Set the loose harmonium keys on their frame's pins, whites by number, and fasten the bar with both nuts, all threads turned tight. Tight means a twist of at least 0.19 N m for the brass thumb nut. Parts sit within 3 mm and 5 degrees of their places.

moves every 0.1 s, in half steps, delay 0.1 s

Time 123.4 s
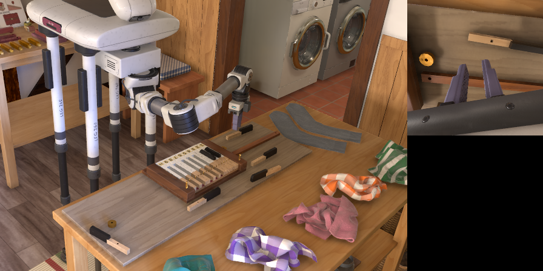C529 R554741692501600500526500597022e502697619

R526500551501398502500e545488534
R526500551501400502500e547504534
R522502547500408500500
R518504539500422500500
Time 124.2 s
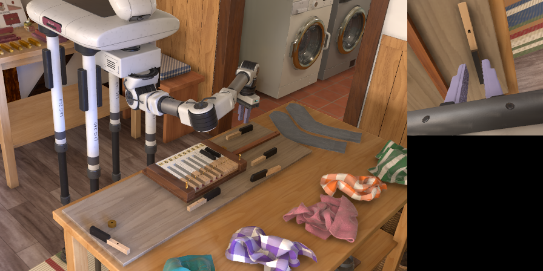C529 R561742706500600501434500575022e516699629

R500500500500500500500
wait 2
R500506500
R500514500
R500524500
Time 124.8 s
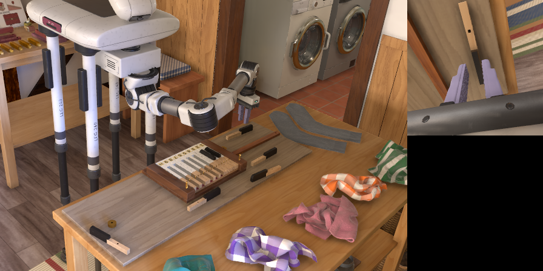C529 R561743706500600501434500575022e516700629

R498530501
R500532500
R500530500
R500526500
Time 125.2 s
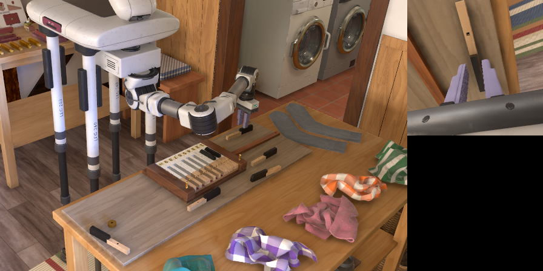C529 R561749706500600501434499575022e516703628

R500520500
hold
hold
R500500500502500499485
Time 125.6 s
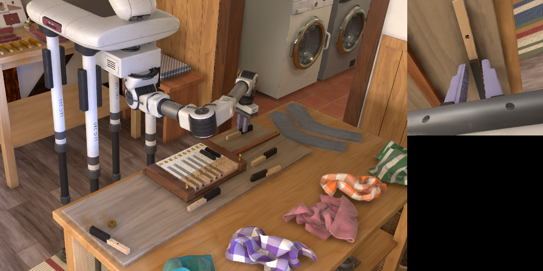C529 R561753706500600501434500575022e516705628

hold
hold
hold
hold
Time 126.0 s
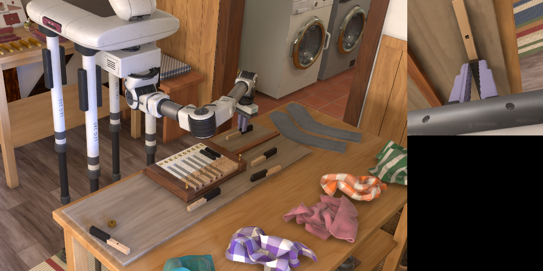C529 R561753706501600501434499575010e516705628

hold
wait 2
R499488498
R498470497500504500500
R494442489500518500500
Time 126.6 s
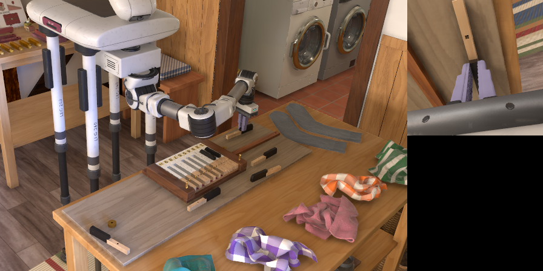C529 R560751706501600501435499576010e516704627

R488422479500538500500
R481428464500564500500
R474450452500584500500
R471474444500596500500
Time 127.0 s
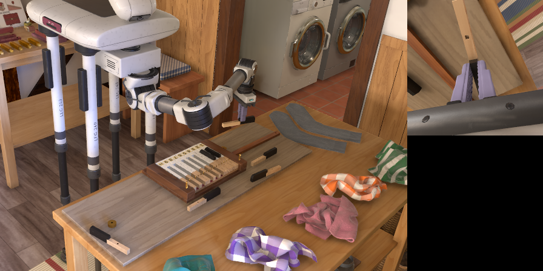C529 R557736699501600501473499596010e508694623

R471492441500600500500
R471500441500602500500
R471500441500602500500
R470500442500602500500
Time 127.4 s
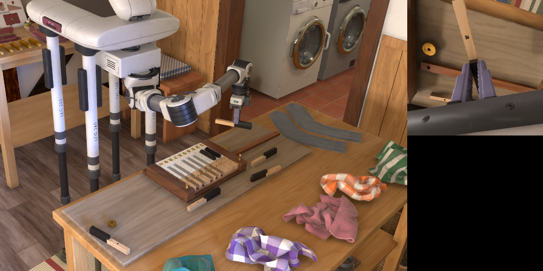C529 R550735686501600500546499589010e494688616

R468500441498602501500
R468500441498602501500e424462484
R470500442500602500500e425472486
R470500442500602500500e434502481
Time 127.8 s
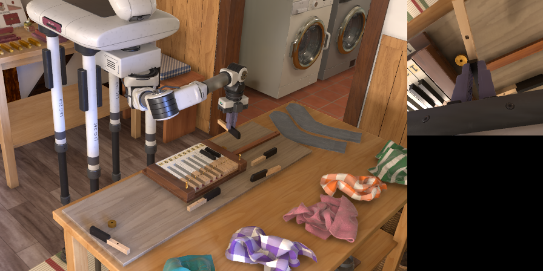C529 R544735675500600499591500541010e482683613

R470500442500602500500e435500486
R470500442500602500500e431492491
R470498442499602498500e437506489
R470500442500602500500e437504491
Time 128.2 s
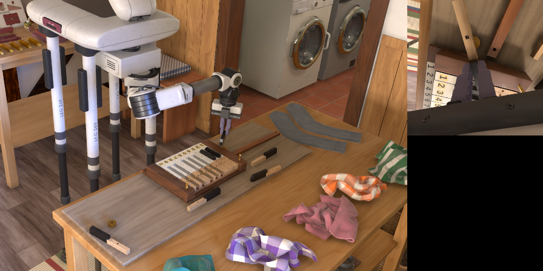C529 R538735663500600500595500468010e467681610

R471502441500602500500e432486501
R470500442500602500500e438500499
R468498444500600500500e440508499
R470500442500602500500e437492507
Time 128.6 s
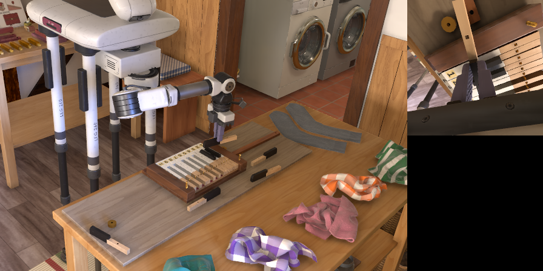C529 R531735649500600501538501408010e450682609

R470500442497602500500e443502505
R470500442497602500500e445506505
R471502441500600500500
R473508447500590500500e453500509
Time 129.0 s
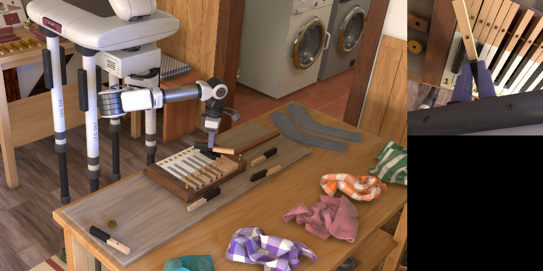C529 R524735636500600501465501406010e437681611

R476516457499576498500e464522500
R486522473499550498500e478522497
R493522485500526500500
R498514494500510500500
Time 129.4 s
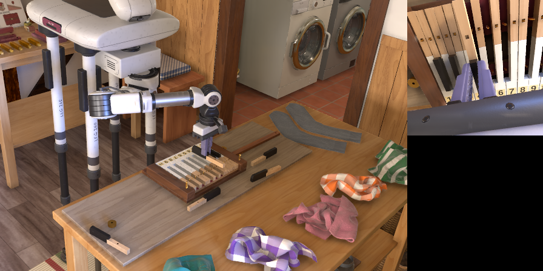C529 R521739630501600501431501428010e432685611

hold
hold
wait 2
R501502502
R501504502
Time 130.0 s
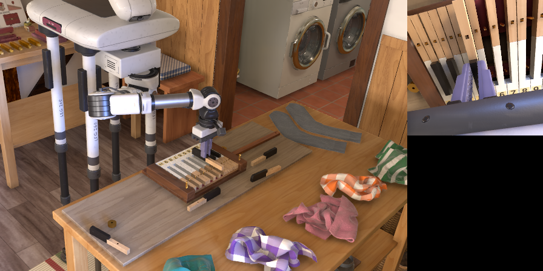C529 R521740630501600501430501428010e432685611

R500508500
R500512500
R498514501
R498516501
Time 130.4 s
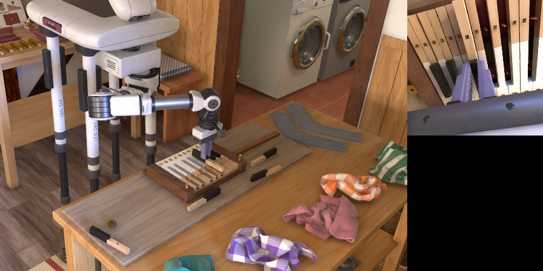C529 R521742630501600501430501428010e432686611

R500516500
R500516500
R500514500
R500512500
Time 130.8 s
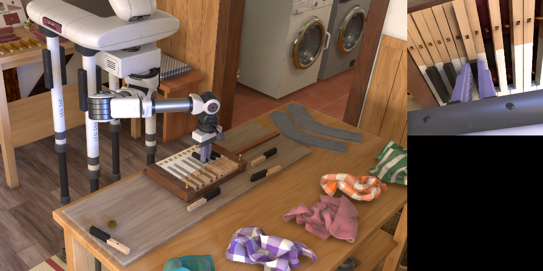C529 R521745630501600501430501428010e432687610

R500508500
hold
hold
R500500500500500500510
R500500500500500500505
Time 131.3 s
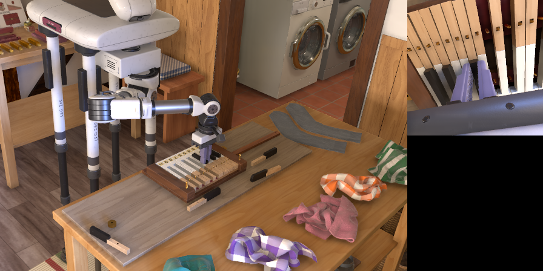C529 R521746630501600501430501428010e432688610

hold
hold
hold
hold
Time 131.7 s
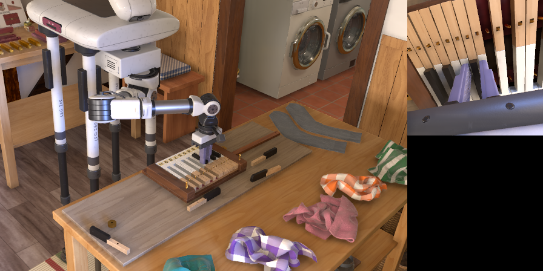C529 R521746630501600501430501428015e432688610

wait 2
R500488500
R502474499
R503460500500504500500
R512454506500510500507
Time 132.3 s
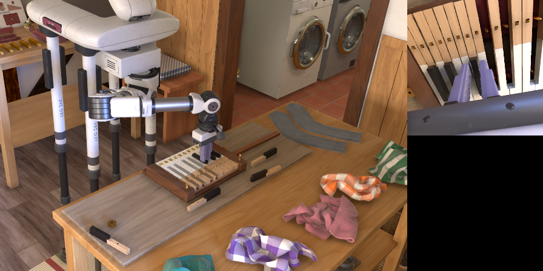C529 R521741630501600501429501429015e432685611

R535468518500526500500
R563488531500546500500e575484491
R593498546498568501500e613504481
R616500556500584500500e638510487
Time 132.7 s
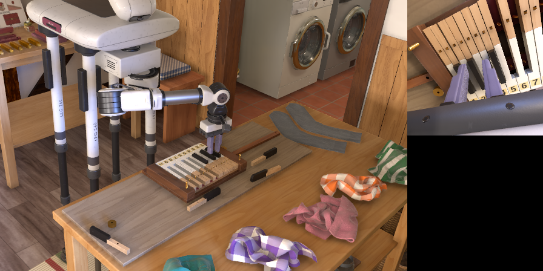C529 R534737636500600501411501455022e447682609

R625502561500592500500e645500502
R627500563499594498500e643500516
R627500563499596498500e637492531
R624504562500594500500e629484546
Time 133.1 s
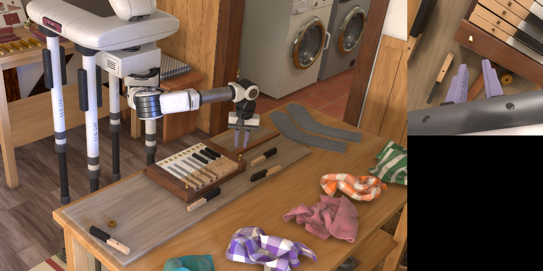C529 R560737649500600501402500522022e478682612

R613510556499584498500
R596516546500570497500
R564520529500548497500
R532522515500526497500
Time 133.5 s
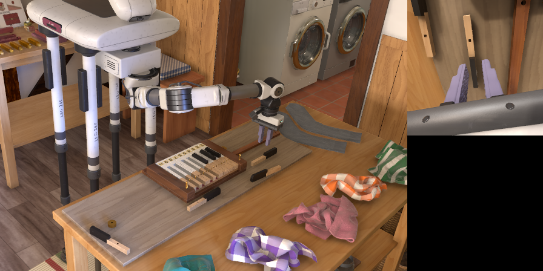C529 R580740660500600501426499567022e498680622

R511514504500510497500
R503506500
R500500497500500500500
hold
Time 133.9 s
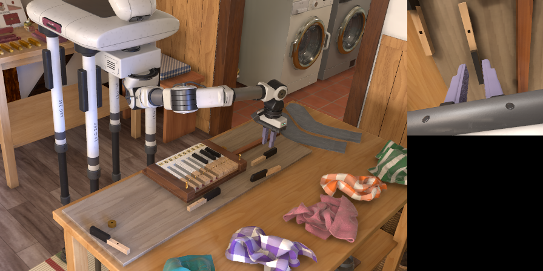C529 R582742660501600501429500570022e499681622

R500502500
R500508500
R500514500
R500522500
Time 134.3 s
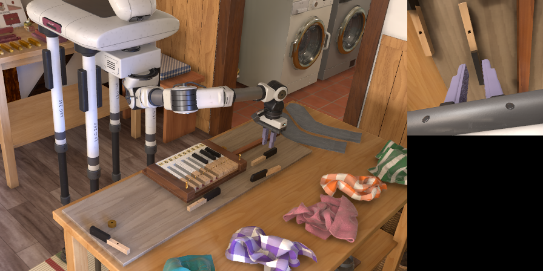C529 R582743660501600501429500570022e499681622

R501530502
R501534502
R500532500
R499524498
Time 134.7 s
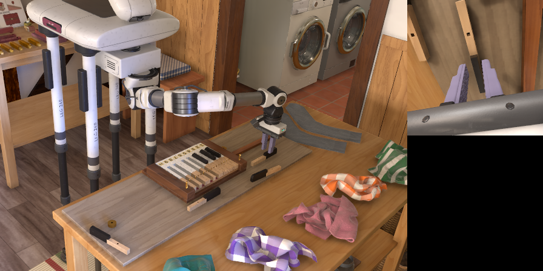C529 R582750660500600501429499570022e500684621

R500518500
R500510500
R500504500
hold
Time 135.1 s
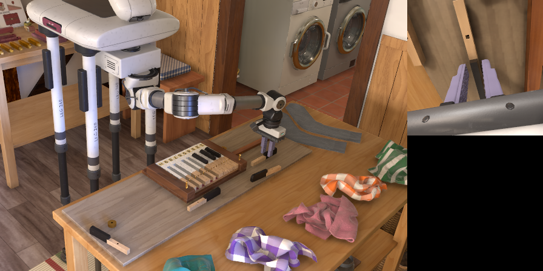C529 R582753660501600501429500570022e500685621

R500500500500500500485
R500500500
hold
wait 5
R500488500
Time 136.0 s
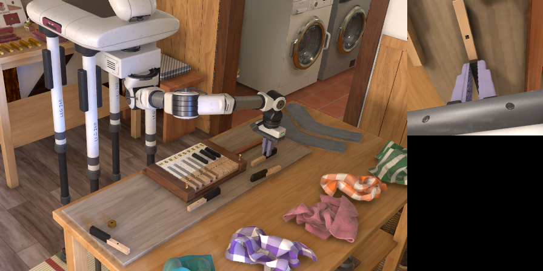C529 R582753660501600501429499570010e500685621

R499470498
R492440496500496500500
R480416491500488500500
R452412475498468501500e452472485
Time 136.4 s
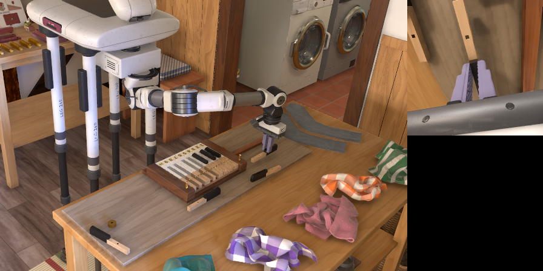C529 R581744660501600501427500568010e497680621

R424426459498446501500e429508459
R400456445501430502500e408532445
R385484436501420502500e388536446
R376498435500416503500e374524457
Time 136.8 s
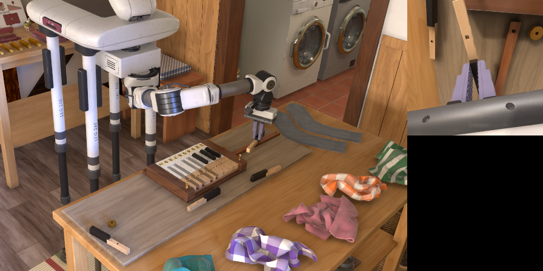C529 R563730650501600501406500533010e478683612

R376500435498414501500e370526468
R376502435501414502500e369538477
R376502435501416502500e364530490
R383502437500420500500e364506509
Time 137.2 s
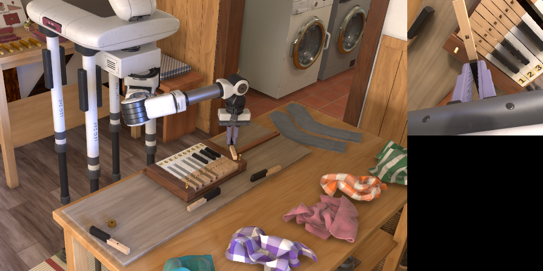C529 R537730636501600501404501471010e449689607

R394506444498426501500e375496520
R423524461500446503500e407498521
R454542478501468502500e445516511
R480542488500484500500e474520503
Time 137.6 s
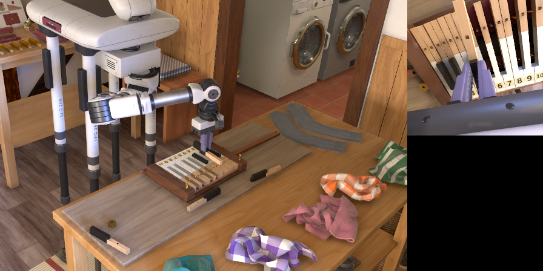C529 R519732627501600500425501434010e431689610

R493532495e492516499
R500518500500500500500
hold
hold
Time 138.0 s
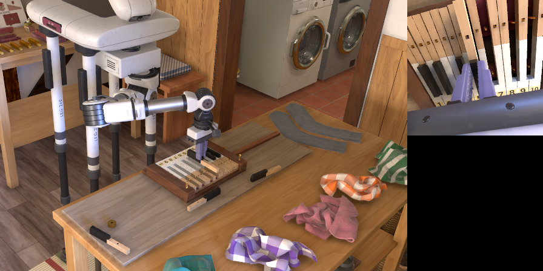C529 R516739625501600500430501429010e427693610

R500500500
hold
R499502498
R497504500
R498508501
R500512500
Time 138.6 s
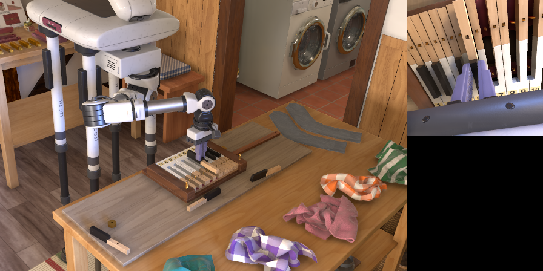C529 R516740625501600500430501429010e427693610

R500516500
R500516500
R500514500
R500514500
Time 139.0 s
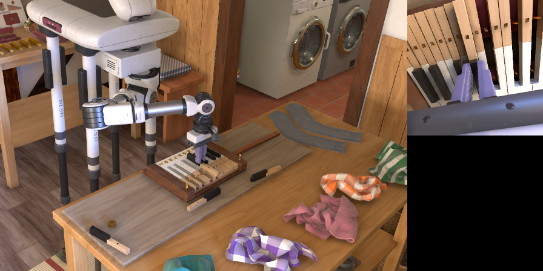C529 R516744625501600500430501429010e427695610

R500516500
R500514500
hold
hold
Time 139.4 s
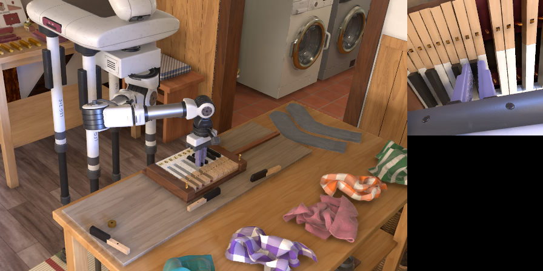C529 R516746625501600500430501429010e427696610

hold
R500500500500500500505
hold
hold
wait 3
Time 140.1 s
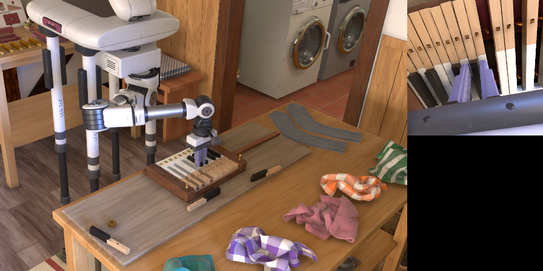C529 R516746625501600500430501429015e427696610

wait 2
R500488500
R500476500
R502468499500498500500
R506468501500496500500
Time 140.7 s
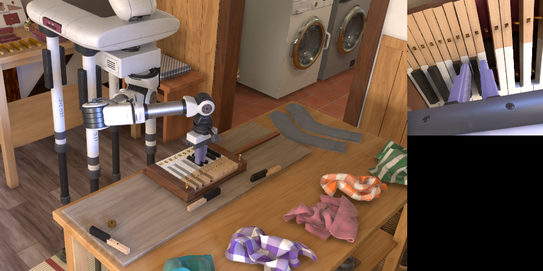C529 R516742625501600500430501428015e427694610

R524480501500484500500
R550492501500466500507
R584500502500442500500
R610500507500424500500
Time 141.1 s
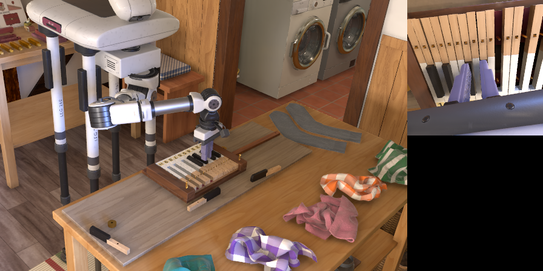C529 R524739625501600500444501417016e433693609

R626500507500414500500
R631502508500410500500
R631502508500408500500
R629502507499408498500
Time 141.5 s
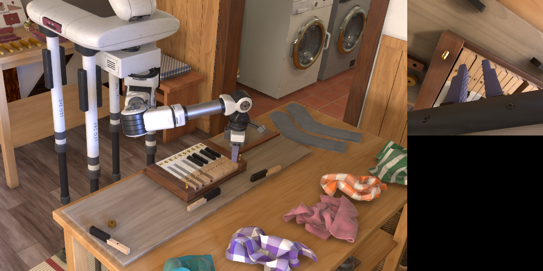C529 R554739627500600501513501401022e467696606

R617504506499418498500
R601508504499432498500
R565512502499454498500
R534512501499474498500
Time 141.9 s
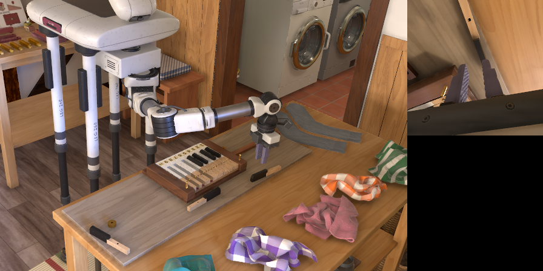C529 R574741628500600501559501419022e487698611

R513508500
R504504499
hold
hold
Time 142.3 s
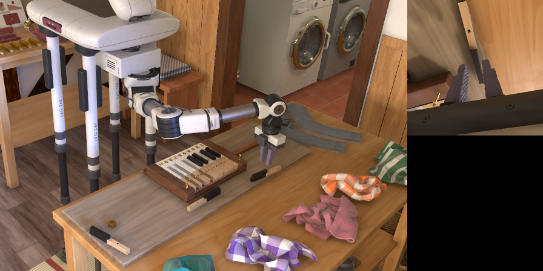C529 R576742628500600501563500422022e488699611

R500506500
R500514500
R500524500
R502530499e496524495
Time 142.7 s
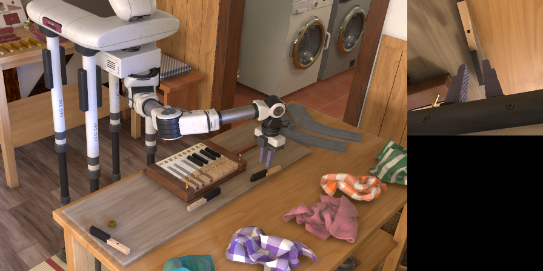C529 R576745628500600501563500422022e488700611

R502532499
R500532500
R500526500
R500520500
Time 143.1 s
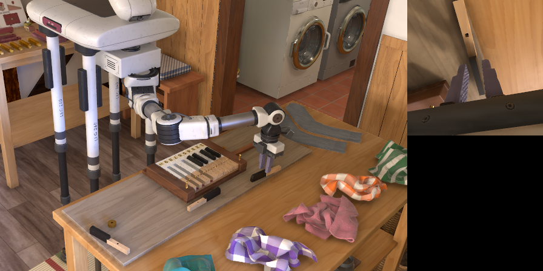C529 R576751628501600501562500422022e488704610

hold
R500504500
R500500500500500500485
hold
hold
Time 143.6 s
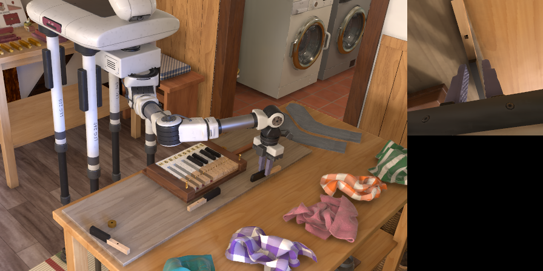C529 R576753628500600501562500422022e488705610

hold
hold
hold
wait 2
R500488500
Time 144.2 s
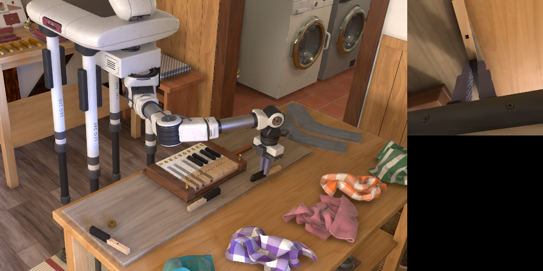C529 R576753628500600501562500422010e488705610

R494470499500502500500
R478440497500514500500
R455420495500530500500
R423426490500550500500e424434489
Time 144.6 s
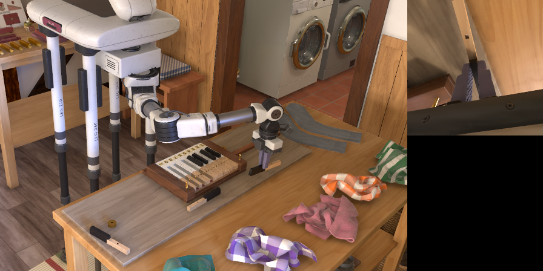C529 R572741627501600500554500416010e484699609

R398450487500564500500e395434487
R384474485500574500500
R379492486501578502500
R378500485501578502500
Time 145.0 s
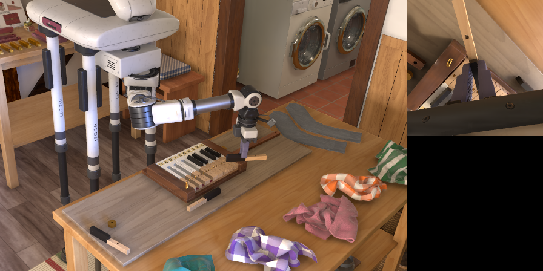C529 R548734625501600500505500400010e460689607

R378500485503578500500
R378500488503578500500
R382502487501576502500
R402502489501564502500e399506524
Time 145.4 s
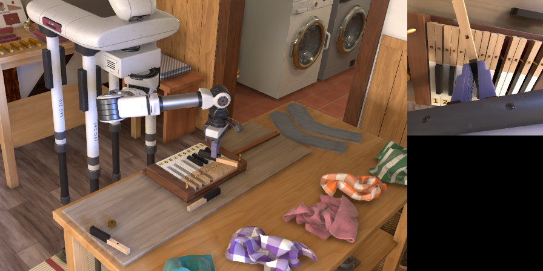C529 R523734622501600500450501413010e433685611

R424502491501550502500e424514520
R455510495500530500500
R478518497500514500500
R494522499
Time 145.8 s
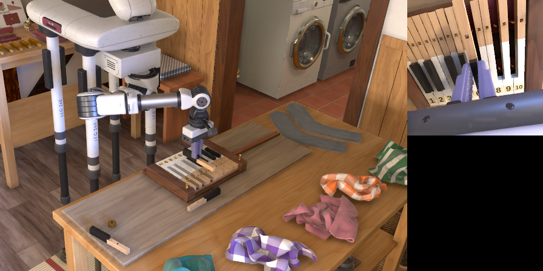C529 R512736620501600501430501428010e421688614

R500522500
R500514500
hold
hold
